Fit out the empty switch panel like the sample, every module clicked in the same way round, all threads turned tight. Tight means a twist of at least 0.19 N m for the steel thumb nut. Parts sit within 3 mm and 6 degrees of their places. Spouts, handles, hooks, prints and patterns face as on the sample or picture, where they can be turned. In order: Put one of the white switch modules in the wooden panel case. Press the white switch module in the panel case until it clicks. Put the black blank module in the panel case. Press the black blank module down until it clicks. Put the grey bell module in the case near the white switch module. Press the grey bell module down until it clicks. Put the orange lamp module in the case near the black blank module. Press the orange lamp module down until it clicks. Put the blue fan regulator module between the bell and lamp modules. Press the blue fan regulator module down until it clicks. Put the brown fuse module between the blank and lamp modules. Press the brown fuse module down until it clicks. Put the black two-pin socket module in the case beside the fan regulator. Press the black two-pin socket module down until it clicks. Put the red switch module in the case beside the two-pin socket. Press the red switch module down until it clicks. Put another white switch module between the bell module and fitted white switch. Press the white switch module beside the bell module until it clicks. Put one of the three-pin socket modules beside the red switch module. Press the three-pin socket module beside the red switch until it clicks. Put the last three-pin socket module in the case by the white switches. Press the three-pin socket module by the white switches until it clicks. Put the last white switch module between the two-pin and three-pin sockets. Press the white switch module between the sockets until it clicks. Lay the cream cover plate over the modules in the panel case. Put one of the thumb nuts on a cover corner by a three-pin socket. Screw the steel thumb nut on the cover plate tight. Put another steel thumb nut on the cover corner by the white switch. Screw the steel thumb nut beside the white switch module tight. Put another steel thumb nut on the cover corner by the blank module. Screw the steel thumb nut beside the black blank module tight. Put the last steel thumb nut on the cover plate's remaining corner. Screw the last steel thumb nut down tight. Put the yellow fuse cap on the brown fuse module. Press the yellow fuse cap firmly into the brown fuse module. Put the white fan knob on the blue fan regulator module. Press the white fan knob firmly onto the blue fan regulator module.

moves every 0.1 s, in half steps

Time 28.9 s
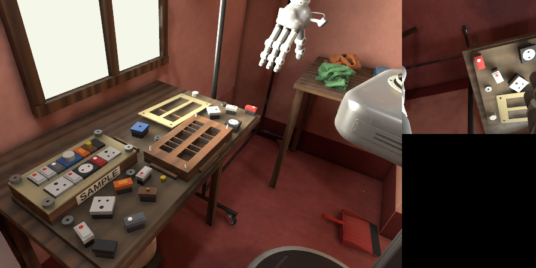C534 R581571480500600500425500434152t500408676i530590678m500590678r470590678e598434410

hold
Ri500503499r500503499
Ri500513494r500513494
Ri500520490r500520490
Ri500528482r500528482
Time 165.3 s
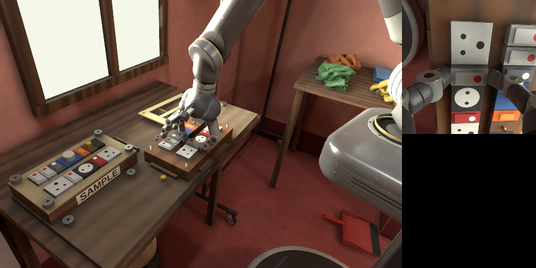C534 R504617414492600504415491552040t500467675i530594676m500530677r470595676e558467381

hold
R500504500t500509498m500485496
R500502500501498502500t500499500m500499500
Rt500498500m500501500
R501500502500498500500t500497500m500502500
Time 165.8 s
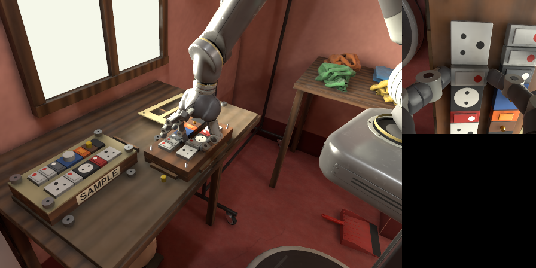C534 R504617414492600504415491551043t500466675i530594676m500532678r470595676e559467381

R501494502500498500500t500496500m500503500
R502484499t500496500m500503500
R506474495500500500500
R514468492499500498500i500514493m500502500r500514493
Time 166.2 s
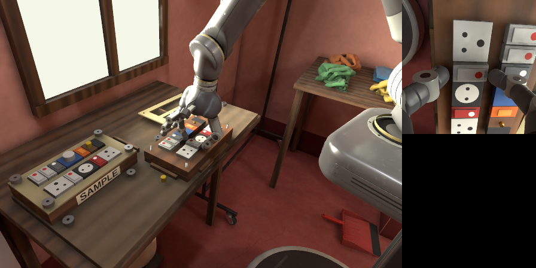C534 R505615414492600504414491551049t500463675i530594676m500535678r470595676e561466380

R524474486498502494500t500498501i500517491m500502500r500520489
R531484481497502493500i500517490r500522486
R526496481498502494500i500516489r500516489
R518502488499502496500i500514490r500511491
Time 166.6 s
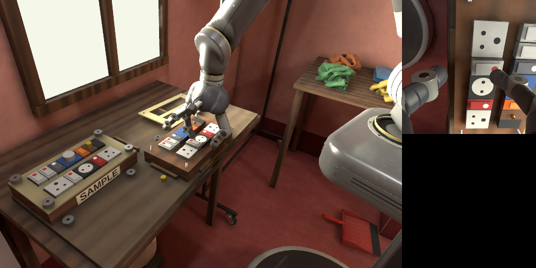C534 R511610410496600502415495552053t500461676i530613666m500537678r470617663e565462378

R511508494i500511492r500507494
R503514497i500506495
R500522500r500503497
R498526501r500503497
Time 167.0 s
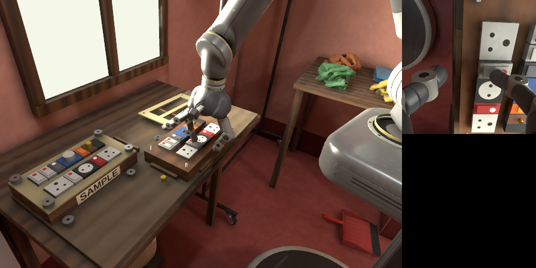C534 R512613409497600502415496552053t500460676i530623658m500536677r470620661e564463378

R500530500i500502498
R503536500m500503502r500503497
R502532499m500504503r500503497
R506532498m500507505r500506494
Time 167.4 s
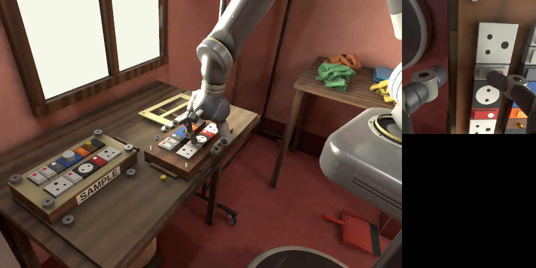C534 R511616410494600504415493552049t500460676i530623659m500532674r470618663e562465379

R507532497m500508506
Rm500510507
Rm500511508
Rm500512508
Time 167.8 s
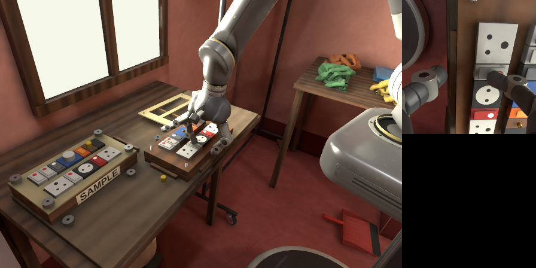C534 R511616410493600504415491552049t500460676i530623659m500532674r470619662e562464379

R506530498m500513509
R506518498m500515509
R504504499m500516509
R501484507m500517507
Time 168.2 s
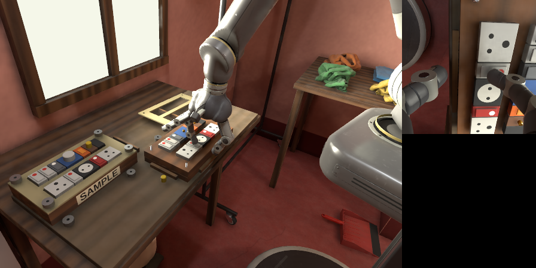C534 R512615409493600504415492552050t500460676i530623659m500533678r470619662e564464378

R494462521
R482446545495500497500m500503499
R476444568m500492495
R471464585496500498500m500490495
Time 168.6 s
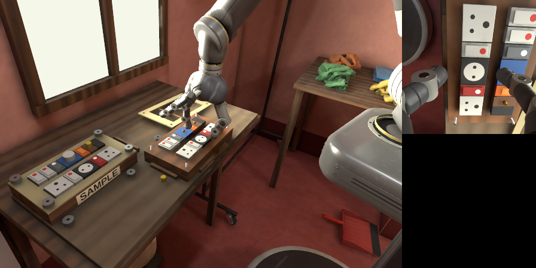C534 R509604418496600501415496552061t500460676i530623659m500545682r470619662e567462381

R468484588496500498500m500493496
R474496573497502500500
R482500551e478518523
R492500525498500501500e486510508
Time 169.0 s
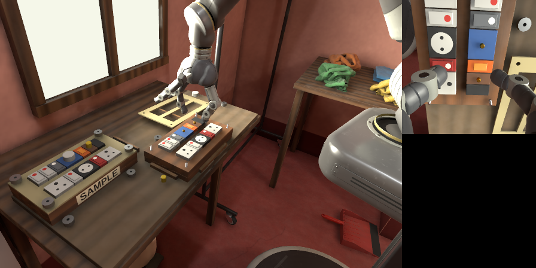C534 R503602434497600499415498553054t500460676i530623659m500538678r470619662e562466389

Re497504503
R500502500
hold
hold
hold
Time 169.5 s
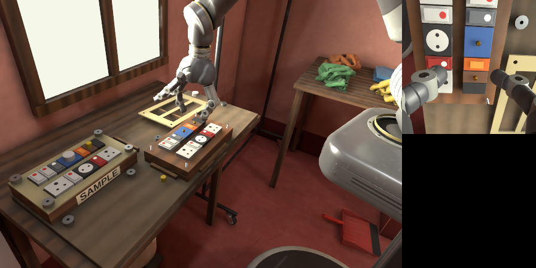C534 R502602435496600498415498553054t500460676i530623659m500538678r470619662e562467389

Rr500505496
Rt500492503m500508503
Rt500475505m500525504r500505496
Rt500458503m500541502
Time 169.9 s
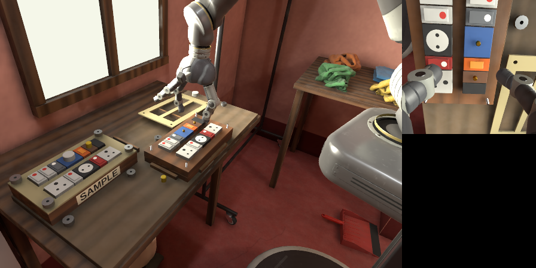C534 R502602435496600498415498553081t500448680i530623659m500552682r470623659e562467389

Rt500455498m500543498r500502498
Rm500531496
Rt500482495r500501499
Rt500492497
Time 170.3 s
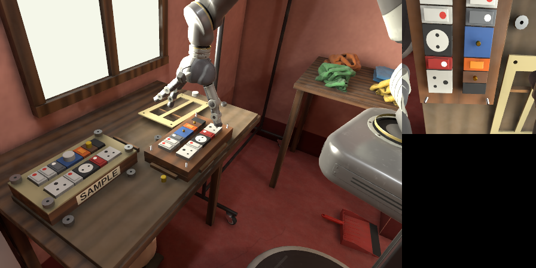C534 R502602435496600498415498553152t500410677i530623659m500590679r470624657e562467389

hold
Rt500502499i500502498m500496500
R501500502t500510499m500488499
R500500503t500511499
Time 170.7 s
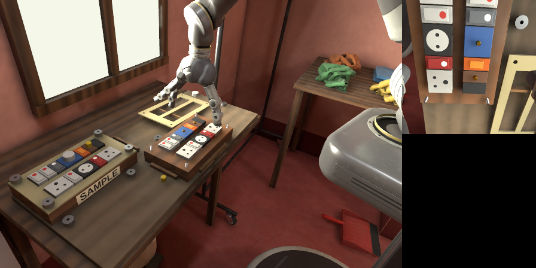C534 R502602435496600498415498553143t500415677i530622659m500582679r470624657e562467389

R499500506t500510499m500490499
R498500507t500508500m500489500
R496500511t500507500m500488500
R494500512t500507500m500488500
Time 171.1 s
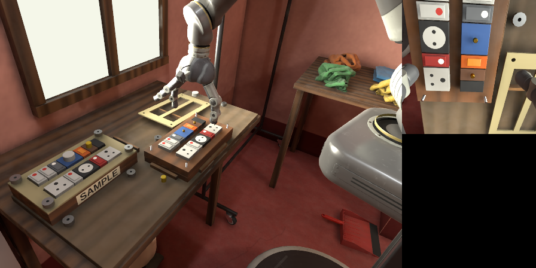C534 R502602437496600498415498553120t500425676i530622660m500568678r470624657e561468390

R494500515t500507500m500488500
R495500517t500507500m500488500
R494500518t500507499m500488500
R494500521498500501500t500508499m500488500
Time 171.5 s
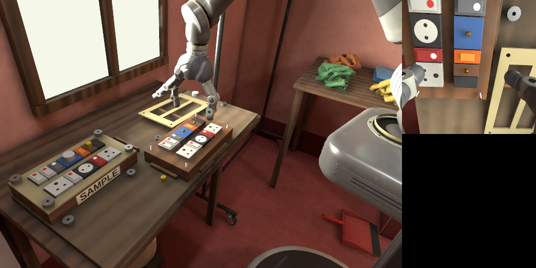C534 R500602441496600498415498553099t500433676i530622660m500554678r470624657e560469392

R492500522t500509499m500488496
R492500525t500509500m500488491
R490500526t500510500m500487485
R490498526t500510501m500488486
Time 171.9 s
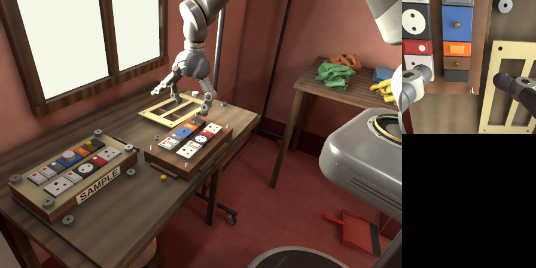C534 R498602446496600497415498553072t500442676i530622660m500538667r470624657e558471395

R491500528t500510500m500489490
R490500529498500501500t500511495m500490496
R490500529t500512490m500491499
R491500530t500512486m500495500
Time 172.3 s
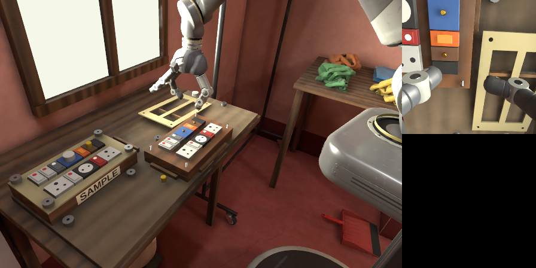C534 R496602452496600497415498553050t500454672i530622660m500527660r470624657e557474399

R490500529t500512486m500495500
R488500530499500498500t500510490
R489500532497500500500t500508495
R489500532t500506499
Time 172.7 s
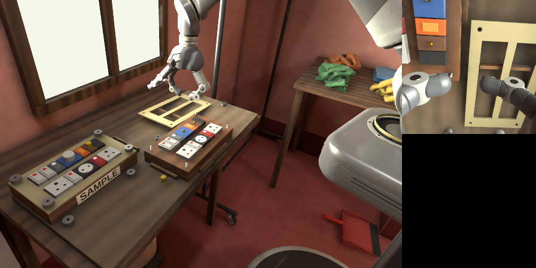C534 R494602459496600495415499553031t500468657i530622660m500522660r470624657e555478403

R490500529t500505500
R488498530t500507501
R488500530t500505499i500502498m500495498r500499501
R489500532498502501500t500503500i500503497m500499500r500500499
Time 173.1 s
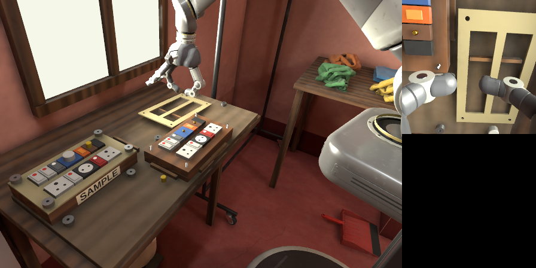C534 R491602466496600495415499553023t500474658i530622660m500520659r470624657e553482407

R490500529t500502499i500502498m500496498r500499501
R490500529t500501500i500505496m500502501r500501499
R491500528
R493500526i500503497
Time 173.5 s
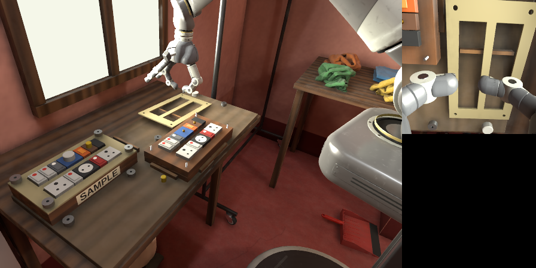C534 R489602471496600494416499553022t500475658i530624658m500521660r470624657e552486412

R492500525498500501500
R490500523
R490500523
R494500521
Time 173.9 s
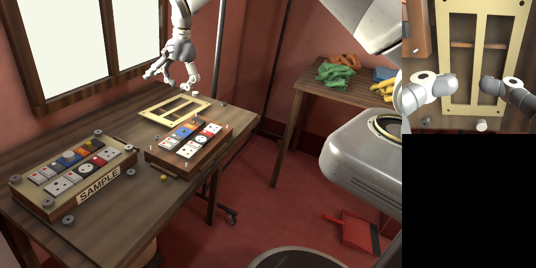C534 R487602476495600493415500553023t500475658i530624657m500521660r470625657e550491415

R495500519
R494502518
R494514515
R494528515
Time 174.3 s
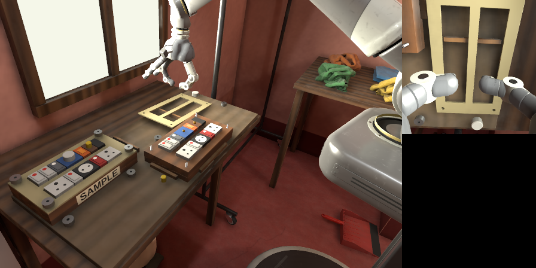C534 R486604481495600493415500553023t500475658i530624657m500522660r470625657e549494418

R497544513498500501500
R498552510
R497548505
R497534503
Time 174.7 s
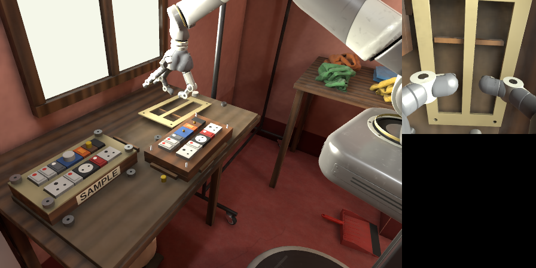C534 R485615483495600492415500553023t500475658i530624657m500522660r470625657e547501422

R500518500
hold
hold
R500500500
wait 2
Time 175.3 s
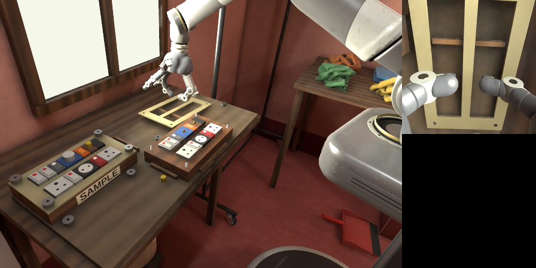C534 R485616483495600493415500553023t500475658i530624657m500522660r470625657e547502422

R500506500
R500512500
R501520502
R501524502
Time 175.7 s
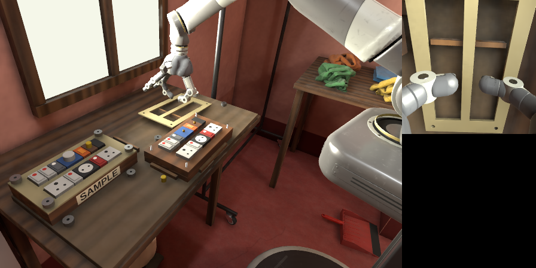C534 R485619483495600493415500553023t500475658i530624657m500522660r470625657e547504423

R500530500
R498532501
R501532502
R501528502
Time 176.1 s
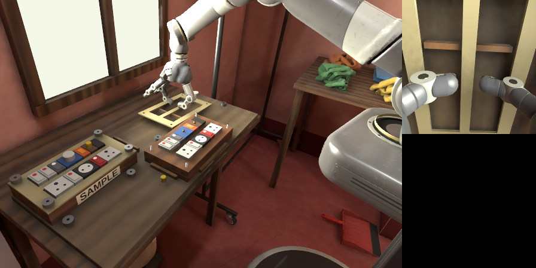C534 R485626483495600493415500553023t500475658i530624657m500522660r470625657e546508424

R500520500
R499514498
hold
hold
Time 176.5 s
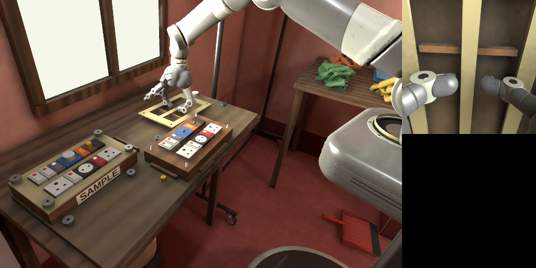C534 R485629483495600493415500553023t500475658i530624657m500522660r470625657e545510425

hold
hold
Rt500505500m500496500
R501500502m500495500
Rt500505500m500495500
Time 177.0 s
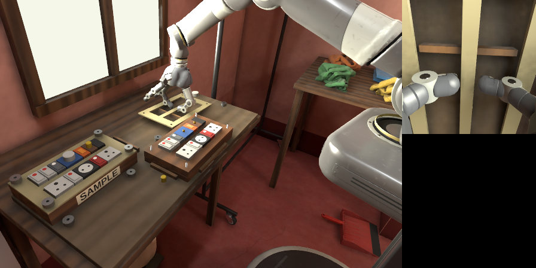C534 R485629483495600493415500553018t500478658i530624657m500519660r470625657e545510425

R500500500t500504500m500495500
Rt500503500m500495500
Rt500503500m500495500
Rt500501500m500498500
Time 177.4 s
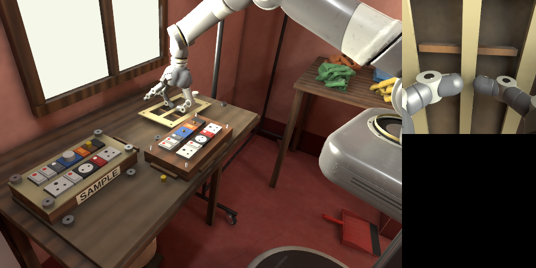C534 R485629483495600493415500553010t500481658i530624657m500514661r470625657e545510425

Rt500502498i500498502m500496497r500498502
Rt500504497i500493506m500491495r500493506
Rt500507496m500488493
Rt500507496i500492506r500492506
Rt500508496i500492506m500487494r500492506
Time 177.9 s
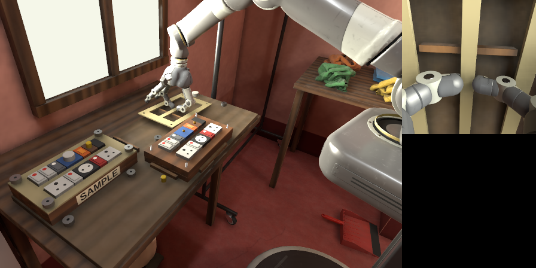C534 R485629483495600493415500553010t500481658i530618663m500514660r470618663e545510425

Ri500492506r500492506
Ri500492505m500487493r500492505
Ri500492505r500492505
Ri500492505r500492505
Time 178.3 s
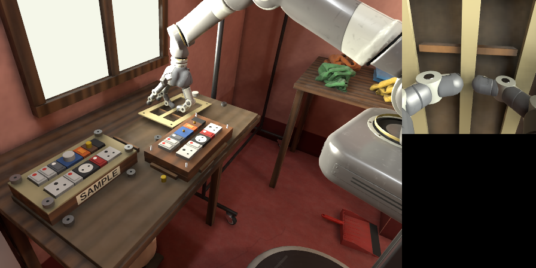C534 R485629483495600493415500553009t500481658i530608669m500513660r470608669e545510425

R500498500i500492505r500492505
R500492500i500492505r500492505
R500486500
R500480500
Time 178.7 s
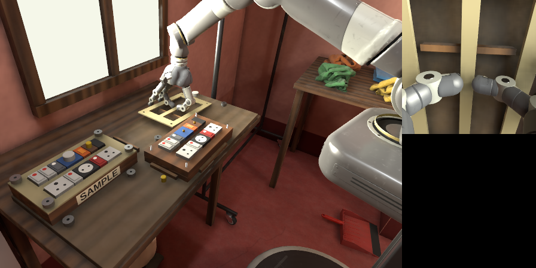C534 R485627483495600493415500553009t500481658i530599675m500513660r470600675e545509424

R500478500
R502476499500500497500
R502474493
R505468481e500468477
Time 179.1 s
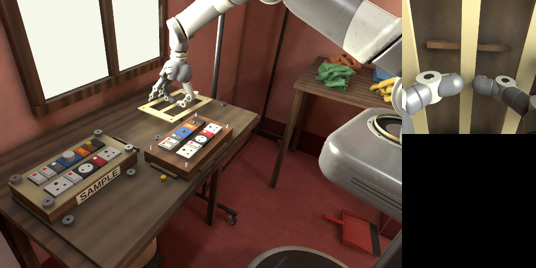C534 R485622482496600493416500553009t500481658i530598676m500513660r470598675e546506423

R514458453502500499500
R520452420503500497500
R529458392505500496500
R534470373505500496500
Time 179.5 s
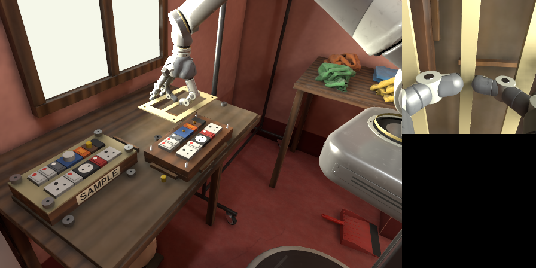C534 R489614466497600495416500554009t500481658i530598676m500513660r470598675e548489410

R536484363505500496500
R536496360505498496500
R534502370503498495500
R531504388
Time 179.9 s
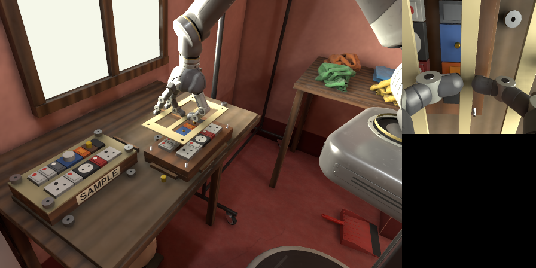C534 R497612437498600499415499553009t500481658i530598676m500513660r470598675e553474392

R523504417502500496500
R516504446
R507504474
hold
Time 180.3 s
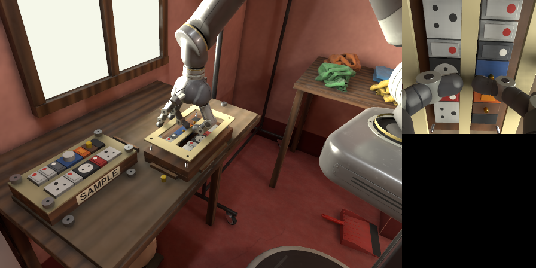C534 R501613424500600501415499553009t500481658i530598676m500513660r470598675e555470385

hold
R498500501
hold
hold
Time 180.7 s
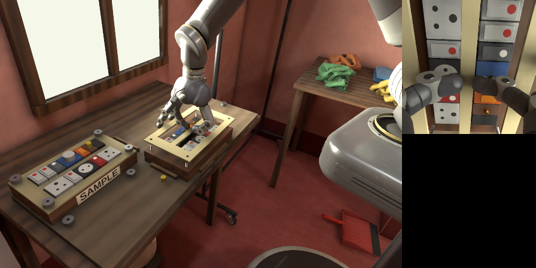C534 R501613424500600500415500553009t500481658i530598676m500513660r470598675e555471385

hold
R500502500
R500506500
R500512503499500498500
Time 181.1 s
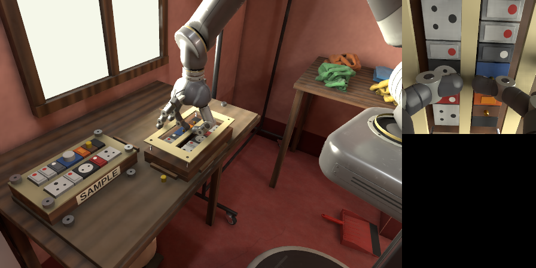C534 R501614424500600500415500553009t500481658i530598676m500513660r470598675e554471386

R500516503
R498518501
R499516498
R500512500
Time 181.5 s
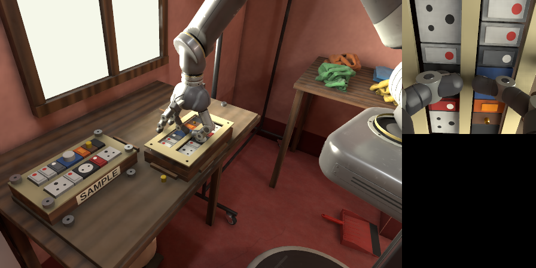C534 R501618424501600499415501553009t500481658i530598676m500513660r470598675e552474387

R500508500
Re497504497
hold
hold
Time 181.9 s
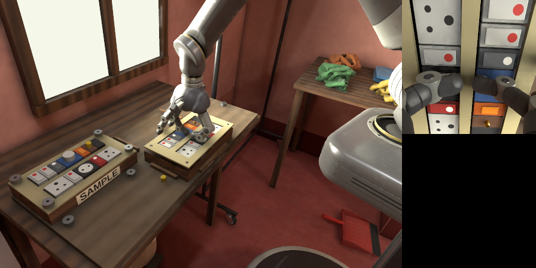C534 R500619424501600499415501553009t500481658i530598676m500513660r470598675e551474387

hold
R501500502498498501500t500507496i500501499m500491495
Rt500502499i500500499m500497499
R500500500500498500500t500499500i500500501m500501500
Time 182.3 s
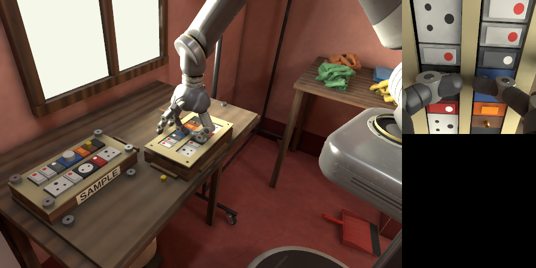C534 R501619424500600499415501552009t500481658i530598675m500513660r470598675e552474388

Rt500497500i500500501m500502500
R502500499500498500500t500496500i500499501m500504500
R500498500500498500500t500496500i500509494m500507500r500511494
R500490500500500500500i500514491r500518488
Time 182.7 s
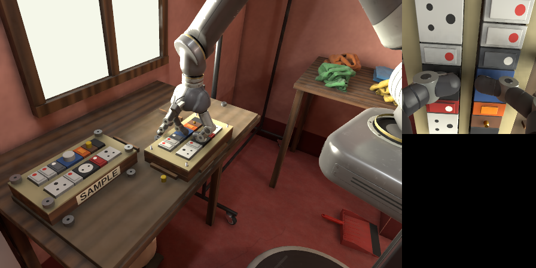C534 R500619424500600499414501551018t500477658i530598676m500518660r470603673e552474387

R500480500500504500500i500523485r500518488
R502466499r500515489
R502458499t500500499i500513490r500511491
R500454500i500505496r500507494
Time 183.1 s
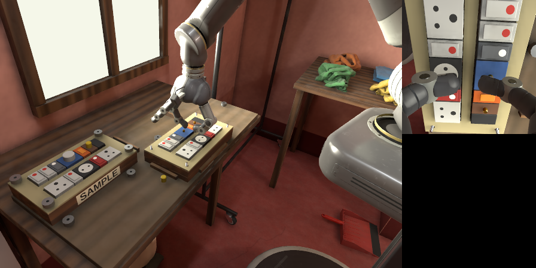C534 R501611424500600499415501553021t500477658i530616664m500521660r470622660e555471386

R501456502t500501500i500505496
R501464502i500506495r500505496
R500476500i500505496
R498488501i500505496r500503497
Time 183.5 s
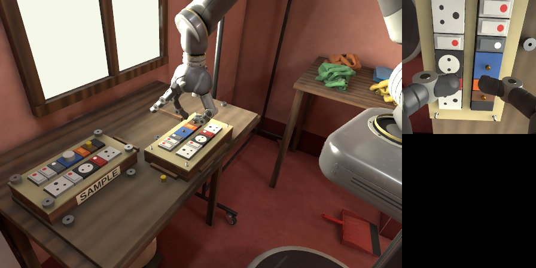C534 R501604424500600499415501553020t500477658i530620661m500521660r470624657e559467384

Ri500505496
R500500500i500504496
hold
Rt500499500
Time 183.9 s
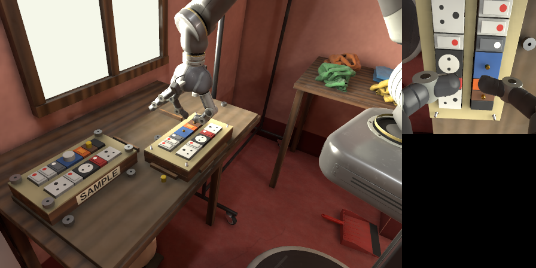C534 R501604424500600499415501553020t500478658i530624658m500521660r470624657e559467384

Rt500492508m500508507
Rt500470520m500529518
Rt500448521m500548519
Rt500442512m500555511
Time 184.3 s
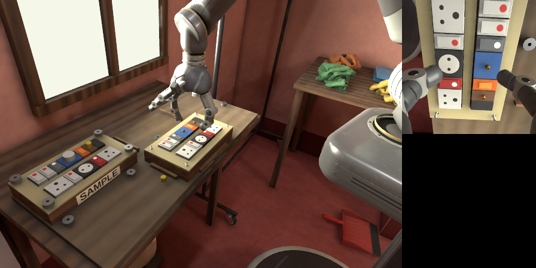C534 R501604424500600499415501553088t500444679i530624657m500556680r470625657e559467384

Rt500457501m500539502
Rt500473496m500526497
Rt500487496
hold
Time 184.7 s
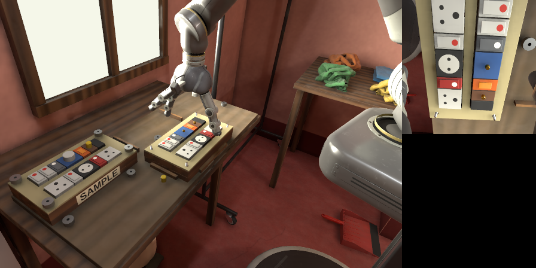C534 R501604424501600499415501553152t500409677i530624657m500590678r470625657e559467384

Rt500502499m500497499
R497500497t500511500m500488500
R495500494500498500500
R491500489500494500500t500510499m500489499
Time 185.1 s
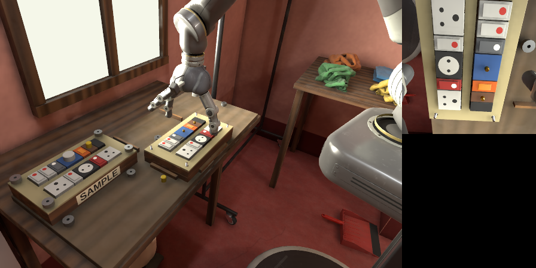C534 R500604423501600499414501552137t500418677i530624657m500579679r470625657e559467384

R489500486500492500500t500508499m500489500
R484500480500490500500t500507499m500489500
R478500476500486500500t500506500m500488500
R476500473500484500500t500507500m500489500
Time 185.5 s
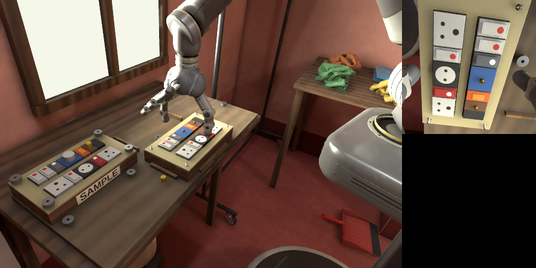C534 R496604419501600499410501544116t500426676i530624657m500565678r470625657e558468383

R473500470500484500500t500507500m500489500
R468498464501482502500t500508500m500488500
R466498461501478502500t500508500m500488500e485508481
R463500460500476500500t500509500m500488500
